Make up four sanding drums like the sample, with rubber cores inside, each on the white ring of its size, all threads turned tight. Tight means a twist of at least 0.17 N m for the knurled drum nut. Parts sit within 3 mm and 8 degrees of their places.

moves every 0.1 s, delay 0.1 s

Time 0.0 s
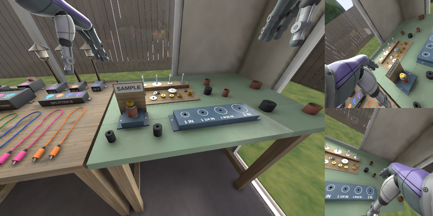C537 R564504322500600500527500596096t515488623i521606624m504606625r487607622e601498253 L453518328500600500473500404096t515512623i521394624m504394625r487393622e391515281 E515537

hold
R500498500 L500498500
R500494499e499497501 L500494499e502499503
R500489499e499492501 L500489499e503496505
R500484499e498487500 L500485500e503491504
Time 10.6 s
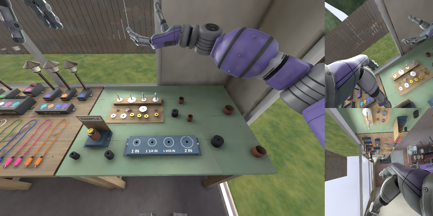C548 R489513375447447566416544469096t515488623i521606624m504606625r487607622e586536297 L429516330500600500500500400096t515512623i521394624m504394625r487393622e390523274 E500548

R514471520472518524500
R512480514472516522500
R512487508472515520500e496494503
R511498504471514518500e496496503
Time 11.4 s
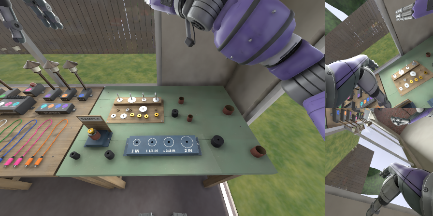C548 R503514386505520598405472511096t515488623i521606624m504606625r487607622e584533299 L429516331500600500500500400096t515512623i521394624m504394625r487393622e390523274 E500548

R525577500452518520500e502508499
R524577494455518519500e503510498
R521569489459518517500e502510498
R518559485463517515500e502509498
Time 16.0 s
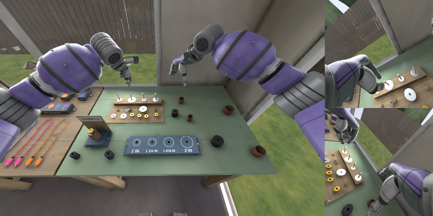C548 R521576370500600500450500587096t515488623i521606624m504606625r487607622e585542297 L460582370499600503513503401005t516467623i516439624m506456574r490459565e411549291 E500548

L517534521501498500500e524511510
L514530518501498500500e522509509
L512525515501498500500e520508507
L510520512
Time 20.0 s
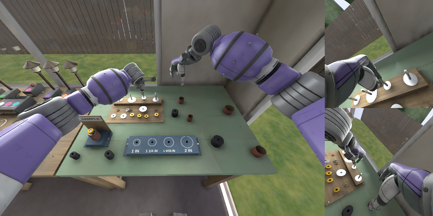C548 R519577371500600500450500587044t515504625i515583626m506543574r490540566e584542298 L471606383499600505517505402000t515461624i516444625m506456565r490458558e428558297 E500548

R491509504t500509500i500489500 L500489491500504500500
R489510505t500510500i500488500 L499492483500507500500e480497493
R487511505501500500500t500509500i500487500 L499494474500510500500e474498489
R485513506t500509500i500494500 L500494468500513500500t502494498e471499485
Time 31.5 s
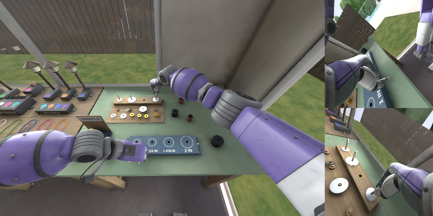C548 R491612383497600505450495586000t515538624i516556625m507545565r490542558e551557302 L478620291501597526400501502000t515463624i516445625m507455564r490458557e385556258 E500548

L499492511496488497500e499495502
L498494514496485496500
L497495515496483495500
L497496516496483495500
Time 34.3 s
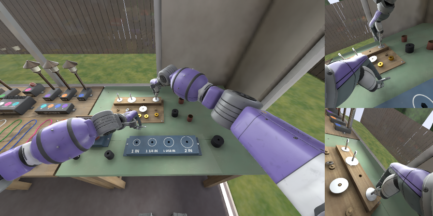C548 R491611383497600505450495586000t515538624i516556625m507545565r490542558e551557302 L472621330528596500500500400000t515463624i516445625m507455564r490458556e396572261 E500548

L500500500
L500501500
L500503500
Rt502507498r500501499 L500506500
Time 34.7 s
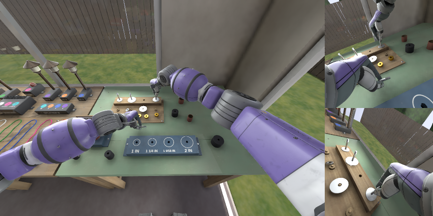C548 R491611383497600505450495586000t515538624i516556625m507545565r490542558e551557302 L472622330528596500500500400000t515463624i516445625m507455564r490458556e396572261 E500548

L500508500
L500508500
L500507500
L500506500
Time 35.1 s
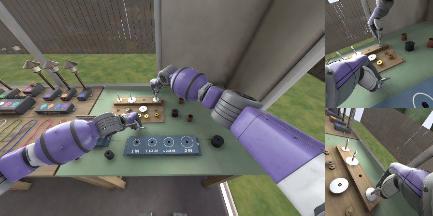C548 R491611383497600505450495586000t515538624i516556625m507545565r490543557e551557302 L472625330528596500500500400000t515463624i516445625m507455564r490458556e397573261 E500548

L500505500
hold
Li501506498r500500501
hold
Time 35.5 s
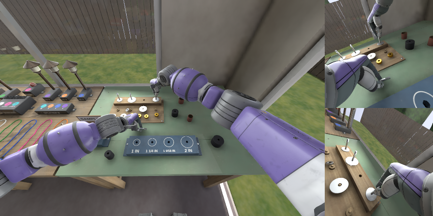C548 R491611383497600505450495586000t516538624i516556625m507545565r490543557e551557302 L472627330528596500500500400000t515463624i516445625m507455564r490458556e397574260 E500548

hold
L500501500
L500502500
L500503500
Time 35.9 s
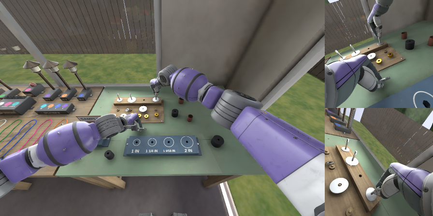C548 R491611383497600505450495586000t516538624i516556625m507545565r490543557e551557302 L472627330528596500500500400000t515463624i516445625m507455564r490458557e397574260 E500548

L500503500
L500503500
L500503500
L500503500
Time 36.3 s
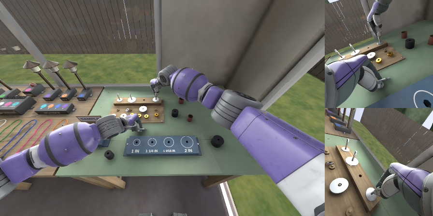C548 R491611383497600505450495586000t516538624i516556625m507545565r490543557e551557302 L472628330528596500500500400000t515463624i516445625m507455564r490458557e397575260 E500548

L500503500
L500500500
hold
hold
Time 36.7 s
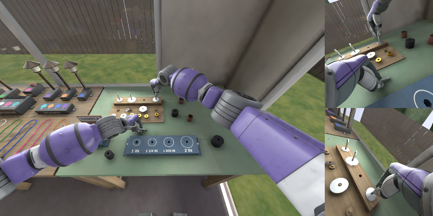C548 R491611383497600505450495586000t516539624i516556625m507545565r490543557e551557302 L472628330528596500500500400000t515463624i516445625m507455564r490458557e398575260 E500548

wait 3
Lt500496499i500503499
Lt500499500i500501500
Lt500501500i500499500
Lt500502500i500499500
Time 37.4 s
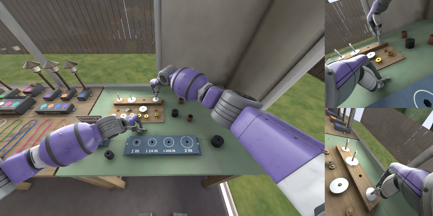C548 R491611383497600505450495586000t516539624i516556625m507545565r490543557e551557302 L472628330528596500500500400000t515463624i516444626m507455564r490458557e398575260 E500548

Lt500503500i500498500
Lt500503500i499497500
Lt500507500i499493500m500500502r500501503
Lt500508500r500501505
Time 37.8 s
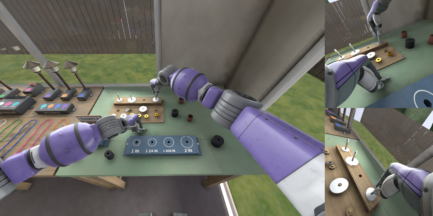C548 R491611383497600505450495586000t516539624i516556625m507545565r490543557e551557302 L472628330528596500500500400002t515465624i516442626m507455564r490458557e398575260 E500548

Rt500507498 Lt500508500m500503505r500501505
Lm500501504r500501505
L500494500t500503500r500501504
L500484500t500500501m500500502
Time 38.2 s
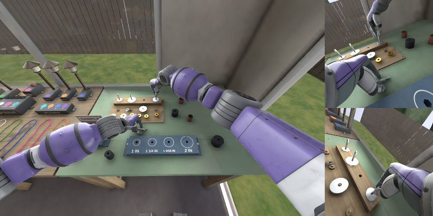C548 R491611383497600505450495586000t515539624i516556625m507545565r490543557e551557302 L472628330528596500500500400012t515474624i515436626m507457569r490459563e397575260 E500548

L500476501t500497501m499500502
L500475500t500496500
L500480500m500500502
L499490500m500500502
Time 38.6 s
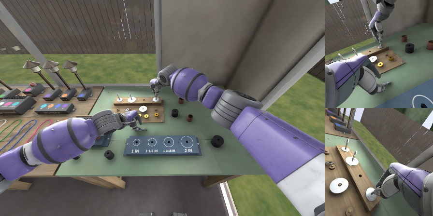C548 R491611383497600505450495586000t515539624i516556625m507545565r490543557e551557302 L472618330528596500500500400011t515472625i515435626m506457571r490460566e396571262 E500548

Lm500500502
Lm500499502
hold
L501501500500500501500
L501500500500500503500
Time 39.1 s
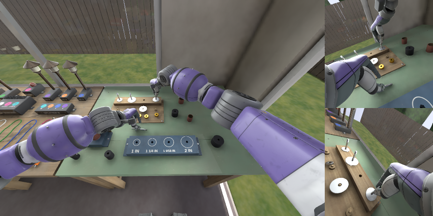C548 R491611383497600505450495586000t515539624i516556625m507545565r490543557e551557302 L471617330528596500500500400010t515470624i515435626m506456574r490460566e396571262 E500548

L501500500500501506500
L501499501501501509500
L502500501501501512500
L503501500500501516500
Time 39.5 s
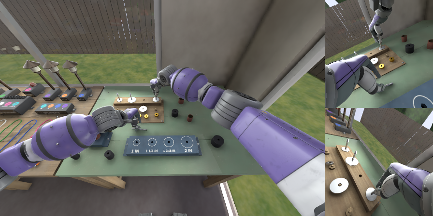C548 R491611383497600505450495586000t515539624i516556625m507545565r490543557e551557302 L472617330518598501499501400010t515470624i515435626m506456574r490460566e399572265 E500548

L503500500500501518500
L503500500501501518500e518502520
L503501500501501518500
L502501500501501518500
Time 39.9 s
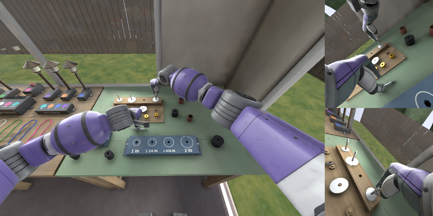C548 R491611383497600505450495586000t515539624i516556625m507545565r490543557e551557302 L472617330492600502497501400010t515470624i515435626m506456574r490460566e407574274 E500548

L503501500500501518500
L503501500500501518500
L503501500501501518500
L502501500501501518500
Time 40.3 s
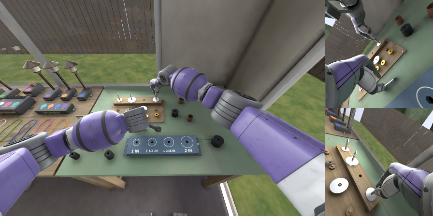C548 R491611383497600505450495586000t515539624i516556625m507545565r490543557e551557302 L472618330468595502495501400010t515470624i515435626m506456574r490460566e414575279 E500548

L502502500500501517500
L502502500500501517500e521498514
L502501500501501516500
L502501501501501513500
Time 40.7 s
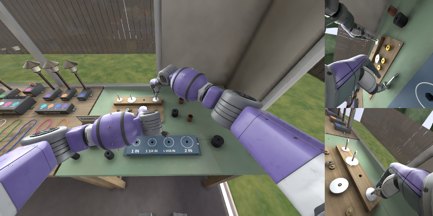C548 R491611383497600505450495586000t515539624i516556625m507545565r490543557e551557302 L472618330445583504494500400010t515470624i515435626m506456574r490460566e424575285 E500548

L501501501500501509500
L500501500500500506500
L500501499500500503500
hold
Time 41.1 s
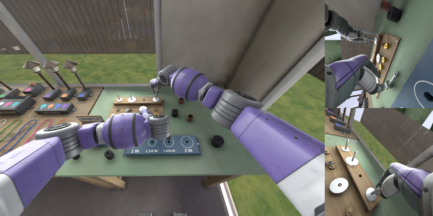C548 R491611383497600505450495586000t515539624i516556625m507545565r490543557e551557302 L472618331433574505493500400010t515470624i515435626m506456574r490460566e429575288 E500548

L500500500
L500500500500500500500
hold
L500503500500499500500
L501509499500496500500
L501514499500495501500
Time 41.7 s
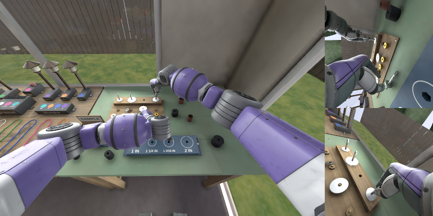C548 R491611383497600505450495586000t515539624i516556625m507545565r490543557e551557302 L472619330432573503495500400010t515470624i515435626m506456574r490460566e430576287 E500548

L501517500
L500517500
L499514500
L500510500
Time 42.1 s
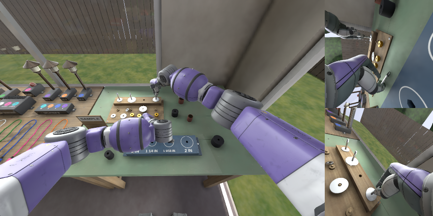C548 R491611383497600505450495586000t515539624i516556625m507545565r490543557e551557302 L472626330431573502498500400010t515470624i515435626m506456574r490460566e432579286 E500548

L501506500
L500504500
hold
hold
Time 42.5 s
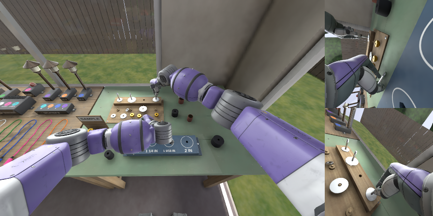C548 R491611383497600505450495586000t515539624i516556625m507545565r490543557e551557302 L472628330431573502498500400010t515470624i515435626m506456574r490460566e433579285 E500548

Lt500498500i500504500
Lt500496500i500506500
Lt500496500i501506500
Lt500496500i501506500
Lt500496500i501506500
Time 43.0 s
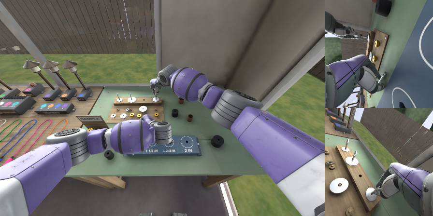C548 R491611383497600505450495586000t515539624i516556625m507545565r490543557e551557302 L472628330431573502497500400003t515467624i516441626m506456574r490460566e433580285 E500548

Lt500496500i501506500
Lt500496500i501506499
Lt500497499
Lt501493498i501508497m500500498r500500498
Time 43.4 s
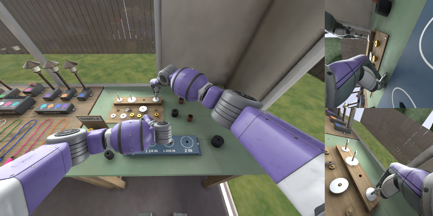C548 R491611383497600505450495586000t515539624i516556625m507545565r490543557e551557302 L472628330431573502497500400000t515465625i517445626m506456574r490460566e433580285 E500548

Lt501491496i501509496m500500497r500500497
Lt501489497i501510497m500500497
Lt501490497m500500497r500500497
Lm500500497r500500497
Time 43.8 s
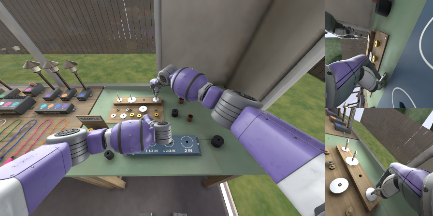C548 R491611383497600505450495586000t515539624i516556625m507545565r490543557e551557302 L472628330431573502497500400000t515464624i516446626m506456571r490460563e433580285 E500548

Li502511496m500500497
Lm500500497r500500497
L500499500
L500496500t502492498m500500497r500499497
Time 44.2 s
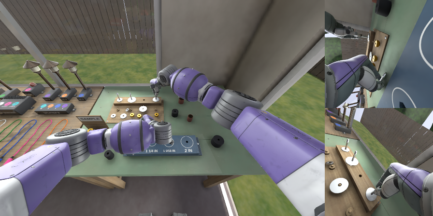C548 R491611383497600505450495586000t515539624i516556625m507545565r490543557e551557302 L472628330431573502497500400000t515464624i516446626m506456567r490460559e433580285 E500548

L500492500
L500489500500500499500t501492498i501509497m500500497e497493504
L500485500m500499498r499498499
L499480498499501496500m500499499
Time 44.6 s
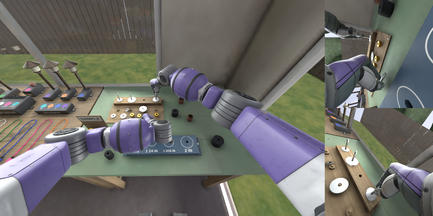C548 R491611383497600505450495586000t515539624i516556625m507545565r490543557e551557302 L472625330432573502497500400000t515464625i516447626m507456565r490459557e432578286 E500548

L499477496498501491500r500499500
L498478495497501486500
L497482494497502484500
L497485493497503482500
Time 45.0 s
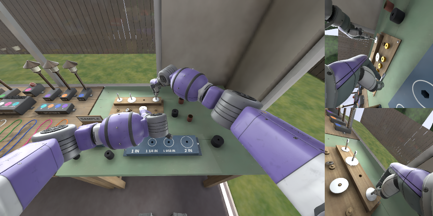C548 R491611383497600505450495586000t515539624i516556625m507545565r490543557e551557302 L472617329442581501496498400000t515464625i516446626m507455564r490457556e426575286 E500548

L497489493496503482500
L497491493496502482500
L497493493496502482500e473493484
L496494493497502482500e472492482
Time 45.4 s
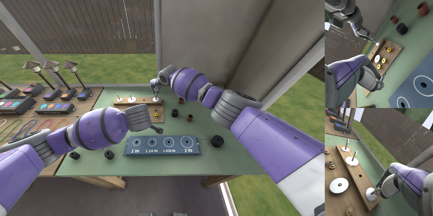C548 R491611383497600505450495586000t515539624i516556625m507545565r490543557e551557302 L471611325469595498490494401000t515464625i516446626m507455564r490457557e411573278 E500548

L496495493497502482500
L496496493496503482500
L496497493496503481500
L497498493496502481500
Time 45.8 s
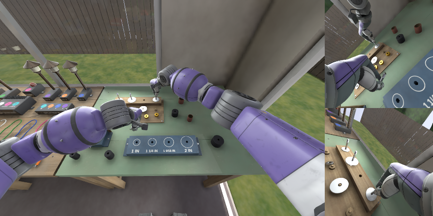C548 R491612383497600505450495586000t515539624i516556625m507545565r490543557e551557302 L471609322496600493484493402000t515464625i516446626m507455564r490457557e399570268 E500548

L497499493496502482500
L496500493497503482500
L496501493497503481500
L496501493496502482500
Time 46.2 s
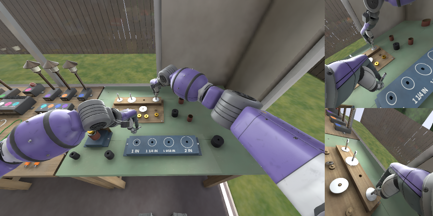C548 R491612383497600505450494586000t515539624i516556625m507545565r490543557e551557302 L471609319520597488479492403000t515464625i516446626m507455564r490457557e392567260 E500548

L497501493496502481500
L497502493497503481500
L497502494497503482500
L497502494496502481500
